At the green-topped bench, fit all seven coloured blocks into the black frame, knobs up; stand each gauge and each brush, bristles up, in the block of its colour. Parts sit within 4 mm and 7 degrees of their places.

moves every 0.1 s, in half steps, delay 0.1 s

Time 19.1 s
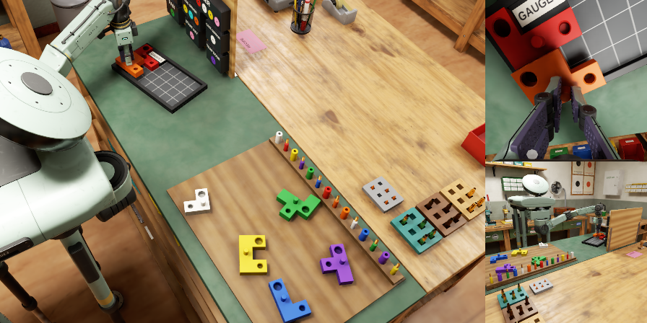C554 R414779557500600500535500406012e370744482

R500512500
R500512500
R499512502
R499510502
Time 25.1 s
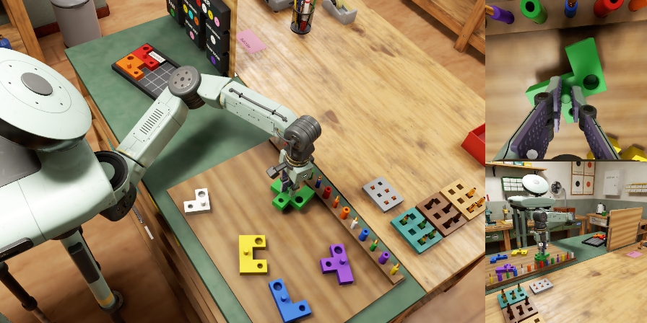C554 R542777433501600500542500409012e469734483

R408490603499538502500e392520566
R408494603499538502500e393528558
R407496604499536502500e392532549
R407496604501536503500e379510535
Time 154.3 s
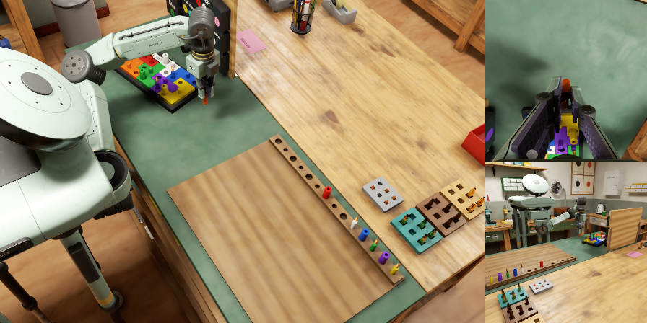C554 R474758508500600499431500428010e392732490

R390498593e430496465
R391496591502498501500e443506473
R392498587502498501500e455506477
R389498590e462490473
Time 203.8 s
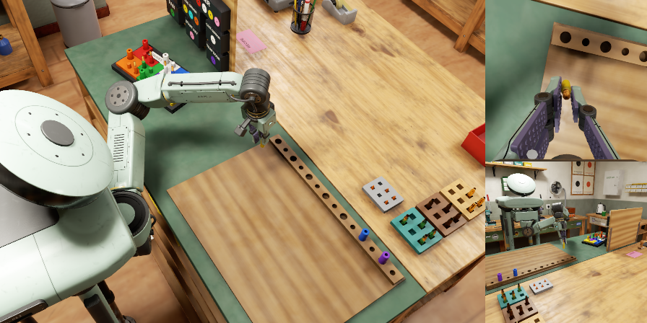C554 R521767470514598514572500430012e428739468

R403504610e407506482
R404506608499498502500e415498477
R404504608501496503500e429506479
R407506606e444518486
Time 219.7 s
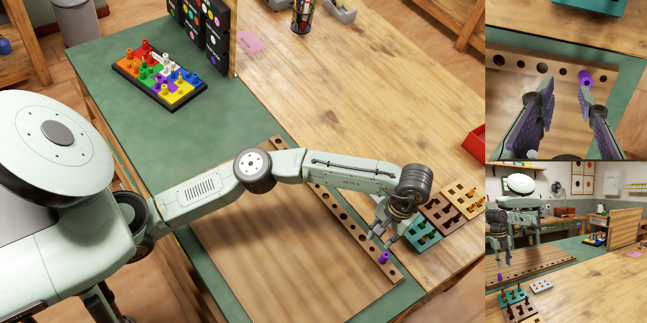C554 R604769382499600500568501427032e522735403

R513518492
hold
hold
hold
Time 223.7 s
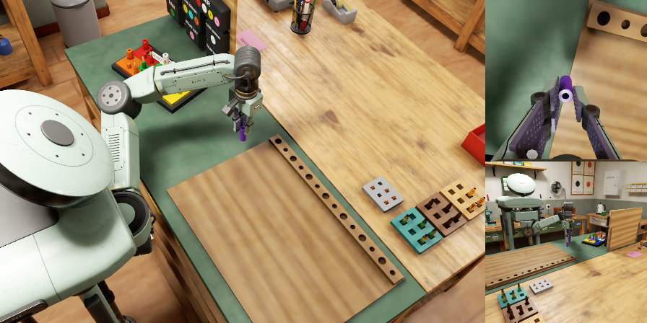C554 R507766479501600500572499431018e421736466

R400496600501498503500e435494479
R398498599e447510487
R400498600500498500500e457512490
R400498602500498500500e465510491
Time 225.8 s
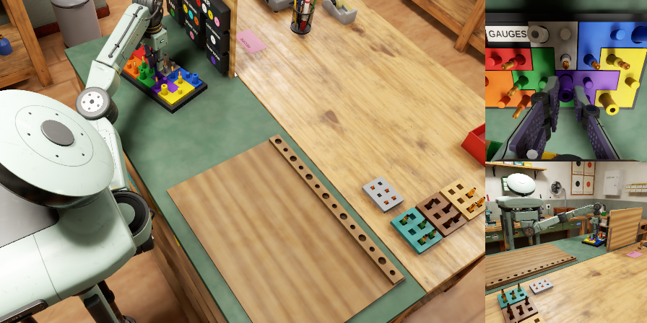C554 R440773546500600500575500433018e412741465

R499514502
R499518502
R500520500
R500516500
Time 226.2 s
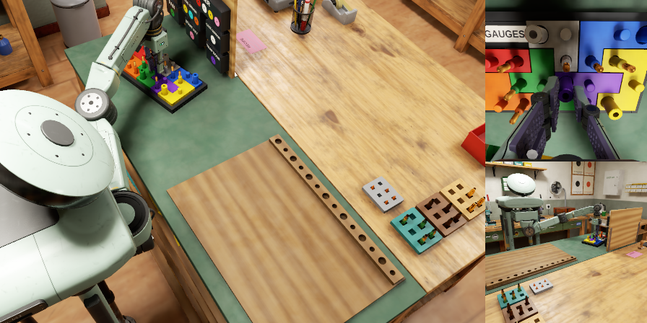C554 R440777546500600500575500433018e410743466

R500512500
R500508500500500500510
R500504500500500500507
hold
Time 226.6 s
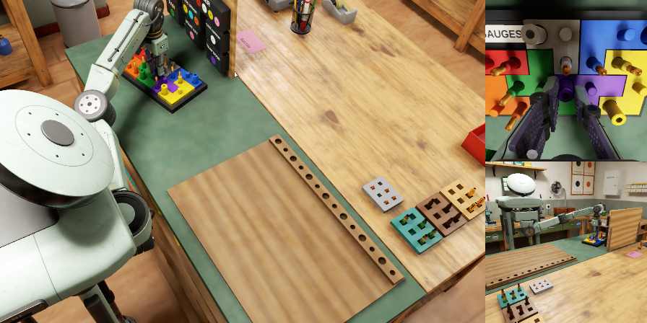C554 R440778546500600500575500433025e409745466

hold
R500496500
R500470500
R500438500500500500529
R503402499
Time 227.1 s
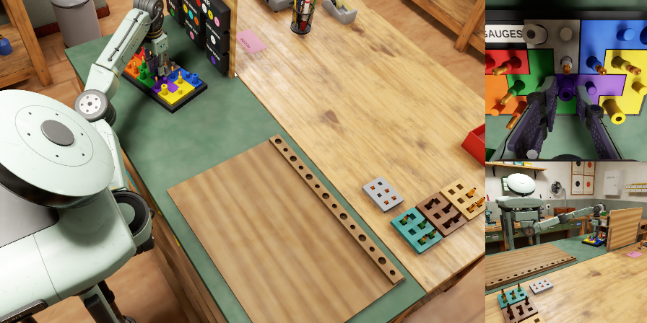C554 R440775546500600500575500433025e412742466

R501388498500500500540
R501414498500500500540
R500456500499500502540
R499482502499500502540
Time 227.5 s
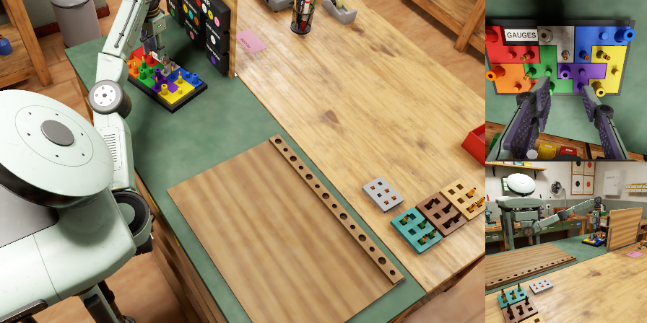C554 R440755546500600500575500433055e425732465

R501486503500500500540
R500484500500500500540
R500484500499500502540
R503494499497500501539e535484497
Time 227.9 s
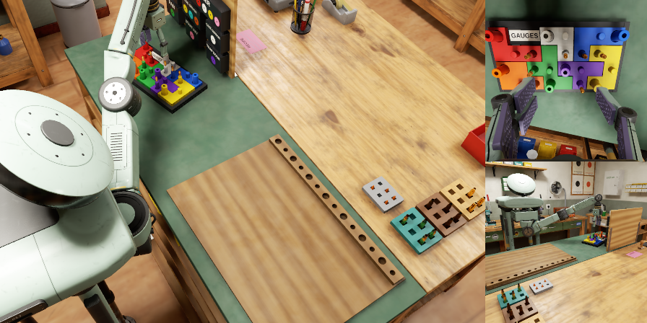C554 R440753546501600500575499433086e432730465

R503498497e537484497
R496484499502500501500e539488496
R496474499504500499500
hold
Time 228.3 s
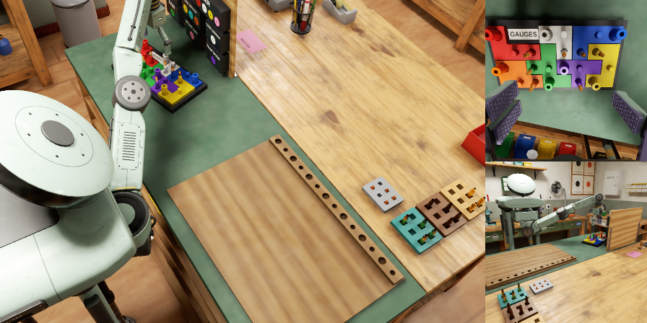C554 R440750546500600500574500433120e439728464

hold
R499504502
hold
hold
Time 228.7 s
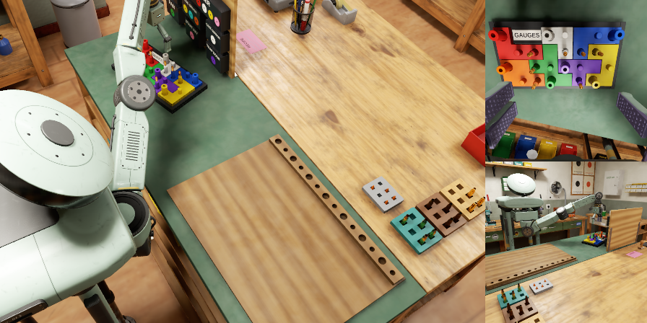C554 R440749546500600500574500433120e439728464

hold
hold
hold
hold
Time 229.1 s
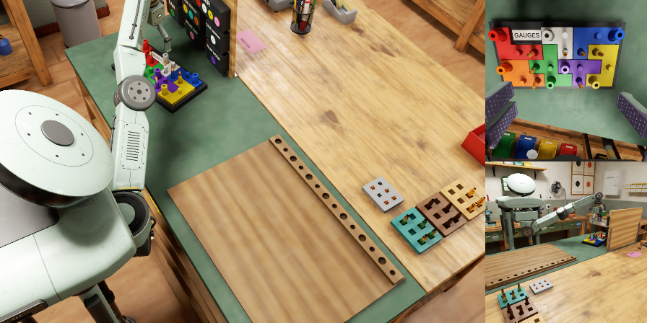C554 R440749546500600500574500433120e439728464

hold
hold
hold
hold
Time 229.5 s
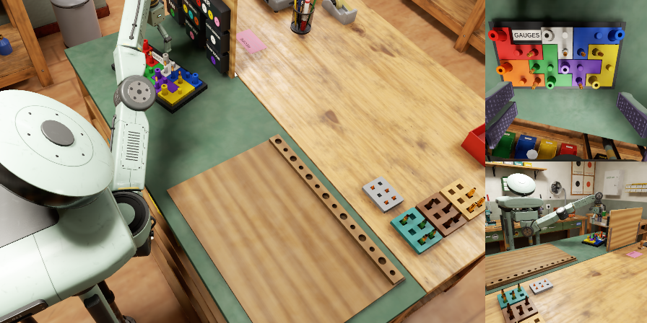C554 R440749546500600500574500433120e439728464

done
